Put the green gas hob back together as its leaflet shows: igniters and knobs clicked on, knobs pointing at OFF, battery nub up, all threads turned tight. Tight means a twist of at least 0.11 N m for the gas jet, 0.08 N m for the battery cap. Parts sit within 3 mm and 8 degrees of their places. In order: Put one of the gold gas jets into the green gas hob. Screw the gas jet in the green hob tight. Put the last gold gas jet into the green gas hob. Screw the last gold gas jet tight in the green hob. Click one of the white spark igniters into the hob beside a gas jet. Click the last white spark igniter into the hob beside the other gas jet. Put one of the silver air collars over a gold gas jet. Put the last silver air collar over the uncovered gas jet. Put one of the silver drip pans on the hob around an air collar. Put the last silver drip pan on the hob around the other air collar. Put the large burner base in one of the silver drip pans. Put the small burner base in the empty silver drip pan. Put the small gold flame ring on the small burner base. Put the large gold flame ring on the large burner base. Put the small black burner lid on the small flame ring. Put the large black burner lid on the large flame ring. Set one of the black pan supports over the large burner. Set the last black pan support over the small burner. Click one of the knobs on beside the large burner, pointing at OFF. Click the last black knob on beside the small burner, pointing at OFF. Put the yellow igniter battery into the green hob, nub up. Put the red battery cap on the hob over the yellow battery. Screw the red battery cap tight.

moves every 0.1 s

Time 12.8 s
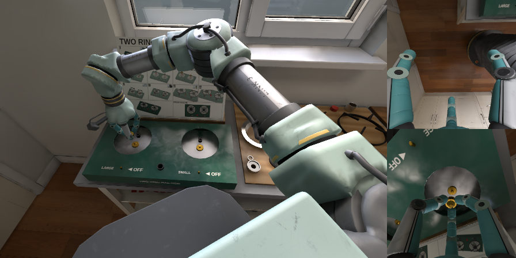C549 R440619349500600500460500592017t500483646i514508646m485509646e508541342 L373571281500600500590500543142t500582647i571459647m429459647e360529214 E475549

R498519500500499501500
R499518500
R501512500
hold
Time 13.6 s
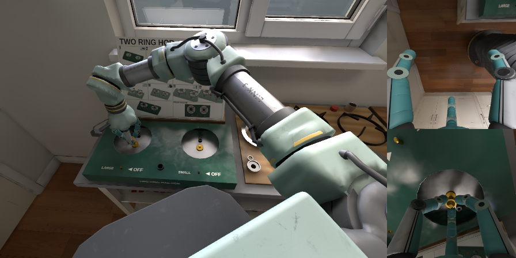C549 R439625349499600500459500591017t500483646i514508646m485509646e507546342 L373572281500600500590500543142t500582647i571459647m429459647e360529214 E475549

hold
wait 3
R503507501500500499500
R504515502499500498500
R504518502
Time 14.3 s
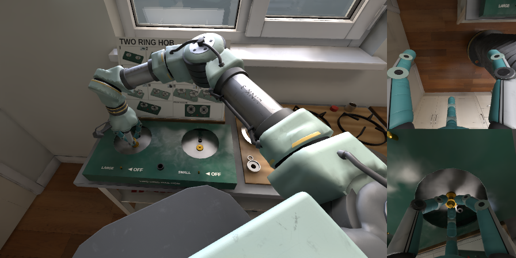C549 R440629350501600499459501591017t500483646i514508646m485509646e507547342 L373571281500600500590500543142t500582647i571459647m429459647e360529214 E475549

R503513501499504499500
R502507500500524500500
R502502500500547500500
R502499499500564500500
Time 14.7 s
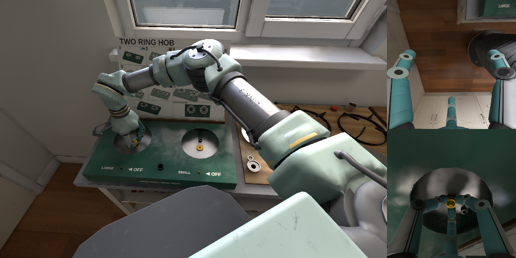C549 R440632350501600498493502600017t500483646i514508646m485509646e506550342 L373571281500600500590500543142t500582647i571459647m429459647e360529214 E475549

R502499499500569500500t501511494i491495496m513490492
R502499499500570500500t501513494i489494495m515489491
R502499499501570500500t501513493i487493493m516487489
R502499499500570500500t501514493i486492493m517487489
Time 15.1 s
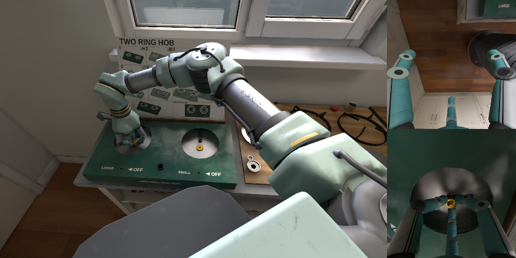C549 R440632350500600498571501570017t500483646i514508647m486510646e508552343 L373571281500600500590500543142t500582647i571459647m429459647e360529214 E475549

R502499499500570500500t501514493
R502499499500570500500t501514493e504513501
R502499499500570500500
R502499499500570500500
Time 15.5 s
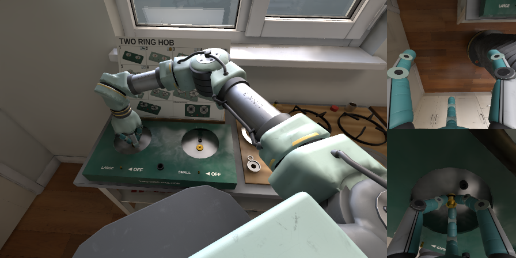C549 R441632350499600499600501491017t500483646i514508647m486510646e510555344 L373571281500600500590500543142t500582647i571459647m429459647e360529214 E475549

R502499499500570500500
R502499498500570500500
R502499498500570500500t501514493i486494493m516486489
R501499498500570500500
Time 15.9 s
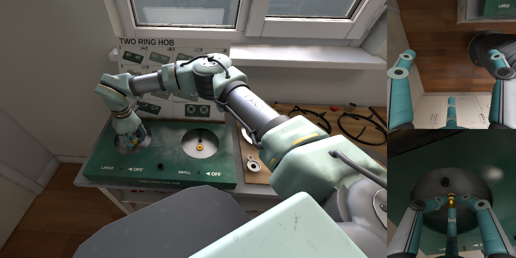C549 R441632350498600500557501418017t500483646i514508647m486510646e511558344 L373571281500600500590500543142t500582647i571459647m429459647e360529214 E475549

R501499498500570500500
R501499498500570500500
R501499498500570500500
R501499499500570500500
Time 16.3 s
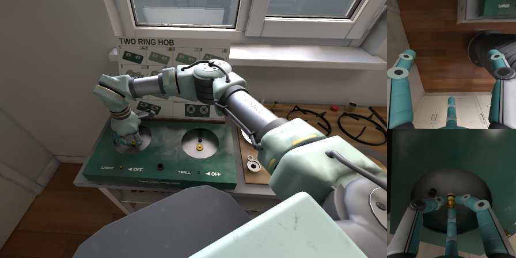C549 R441632349499600501475501403017t500483646i513508647m486509646e511562344 L373571281500600500590500543142t500582647i571459647m429459647e360529214 E475549

R500499499500570500500
R500499499500570500500
R500499499500570500500
R500499499500570500500e495517495
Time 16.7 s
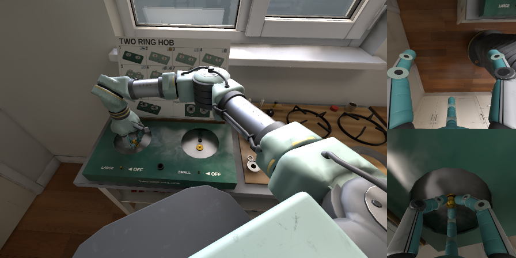C549 R440632349501600501410501457017t500483646i513508647m486509646e510566343 L373571281500600500590500543142t500582647i571459647m429459647e360529214 E475549

R501499499500566500500
R501499499500545500500
R501499499500522500500
hold
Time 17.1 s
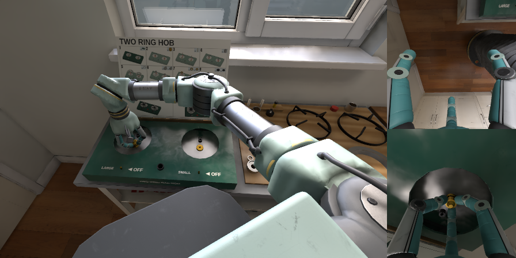C549 R440632349502600500400502506017t500483646i513508647m485509646e510570342 L373572281500600500590500543142t500582647i571459647m429459647e360529214 E475549

Rt501514492i488493493
hold
Rt501511495i491495496m513490493
R501498499500499500500t500504499i497498499m505497498
R502497499500494500500t500499500i501501500m500501500
R502495500500476500500t500498500i502501500m498501500
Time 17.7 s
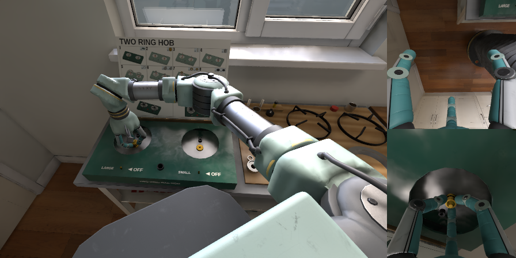C549 R440632349502600501400502502020t500481646i514509647m484510647e510570342 L373572281500600500590500543142t500582647i571459647m429459647e360529214 E475549

R502493500500456500500t500497500i503502500m498501500
R502493500499441500500t500496500i504502500m497502500
R502495500499435500500m498501500
R502497500499434500500i504502500m498501500
